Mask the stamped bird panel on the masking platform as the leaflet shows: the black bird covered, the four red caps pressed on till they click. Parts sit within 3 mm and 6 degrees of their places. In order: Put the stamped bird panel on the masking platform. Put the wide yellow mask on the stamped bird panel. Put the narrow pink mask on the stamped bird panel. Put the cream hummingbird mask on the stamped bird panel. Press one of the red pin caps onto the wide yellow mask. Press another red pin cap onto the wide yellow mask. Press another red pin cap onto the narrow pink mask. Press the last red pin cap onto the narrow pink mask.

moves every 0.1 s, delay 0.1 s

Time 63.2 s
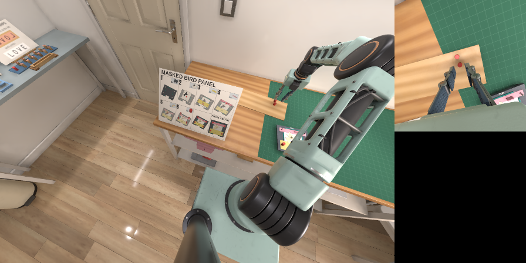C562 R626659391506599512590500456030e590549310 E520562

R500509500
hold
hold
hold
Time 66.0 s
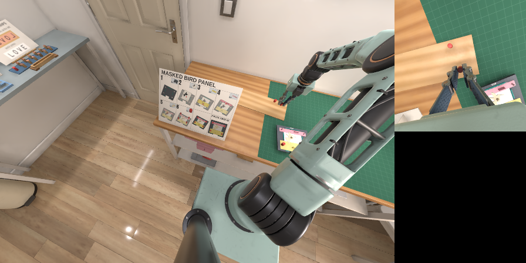C562 R625652372506599514591500459015e590532296 E520562

R495495438499497501500
R495501443499497501500
R496507451499497501500
R497515466
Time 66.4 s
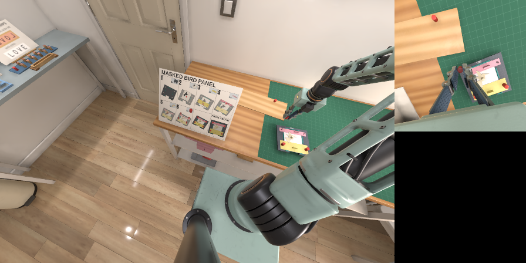C562 R623652347505599514593500464015e589521282 E520562

R498520479499499501500
R499519491
R500514497
R500507500
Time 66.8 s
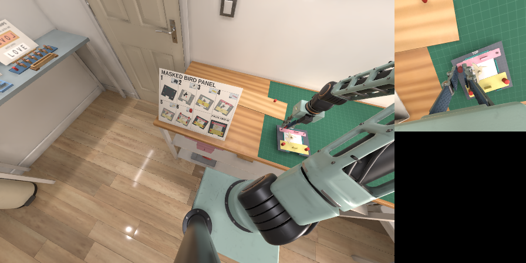C562 R622659342504599513593501464015e591523282 E520562

hold
R500500500
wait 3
R500502501
R500505501
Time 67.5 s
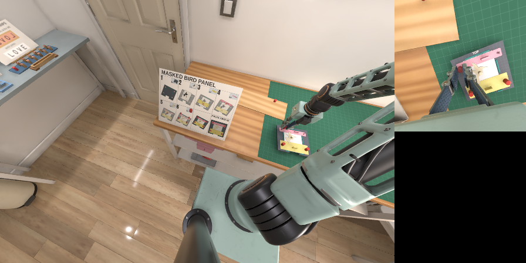C562 R622660342504599513593501464015e592524282 E520562

R500506501
R500505500
R500504500
R500505500
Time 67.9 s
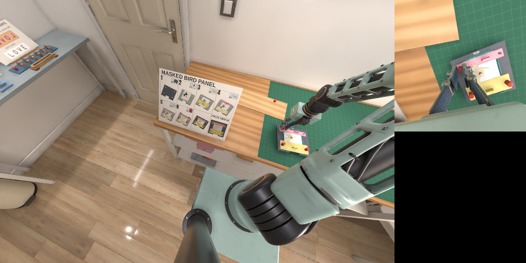C562 R622662342504599513593501464015e592525284 E520562

R500505500
R500505500
R500505500
R500505500
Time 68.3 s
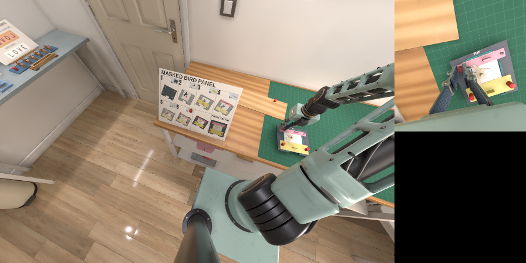C562 R622664342504599513593501464015e593526285 E520562

R500505500
R500507500
R500507500
hold
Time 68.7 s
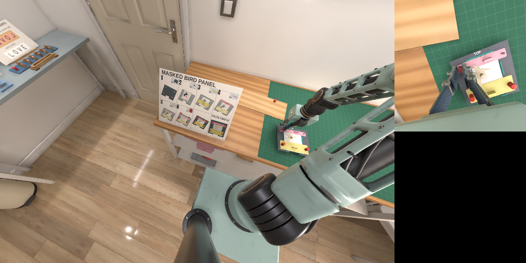C562 R622665342505599513593500464015e594526285 E520562

R500504500
R500502500
R500501500
R500499500
hold
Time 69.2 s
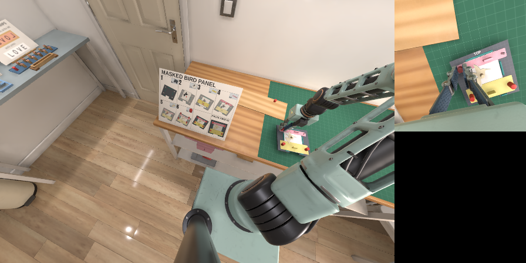C562 R622665342505599513593500464015e593526285 E520562

hold
R500499500500500501510
hold
R500499500500500500500
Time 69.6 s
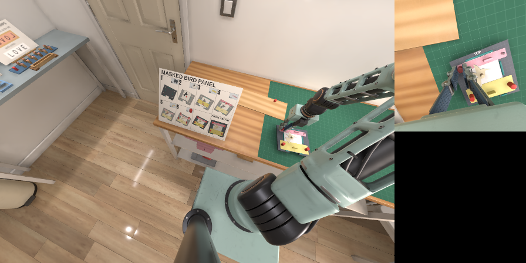C562 R622665342504599513593501464020e593526284 E520562

R500500500
R500495500
R501487500
R501477507500500500505
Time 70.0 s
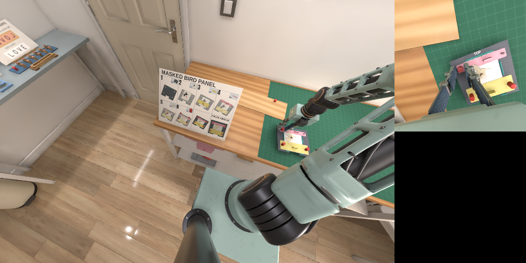C562 R622663342504599513593501464025e592525283 E520562

R502470519
R504472535
R506481549e502513518
R508491558
